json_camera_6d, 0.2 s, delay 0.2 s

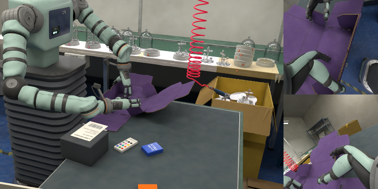R -50 23 1251, 32 -16 93, 94 14 -30, 70, tips 13 -2 105, 18 81 105, 4 81 105. L -106 -15 1427, -39 65 65, -60 -72 36, 81, tips 13 8 103, 18 -88 105, 4 -90 105. Base. Camera 1416, 4 -92 -39
{"right": {"position": [-0.050, 0.023, 1.251], "rotation": [0.087, -0.977, -0.193, 0.942, 0.143, -0.302], "gripper": 0.070, "thumb": [0.013, -0.002, 0.105], "index": [0.018, 0.081, 0.105], "middle": [0.004, 0.081, 0.105]}, "left": {"position": [-0.106, -0.015, 1.427], "rotation": [-0.699, 0.255, -0.668, -0.602, -0.715, 0.356], "gripper": 0.081, "thumb": [0.013, 0.008, 0.103], "index": [0.018, -0.088, 0.105], "middle": [0.004, -0.090, 0.105]}, "base": [0.000, 0.000, 0.000]}

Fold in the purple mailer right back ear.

{"right": {"position": [-0.083, 0.012, 1.261], "rotation": [0.024, -0.975, -0.221, 0.946, 0.094, -0.310], "gripper": 0.070, "thumb": [0.013, -0.002, 0.105], "index": [0.018, 0.081, 0.105], "middle": [0.004, 0.081, 0.105]}, "left": {"position": [-0.107, -0.008, 1.430], "rotation": [-0.704, 0.249, -0.665, -0.588, -0.730, 0.348], "gripper": 0.081, "thumb": [0.012, 0.006, 0.103], "index": [0.018, -0.089, 0.105], "middle": [0.004, -0.111, 0.099]}, "base": [0.000, 0.000, 0.000]}
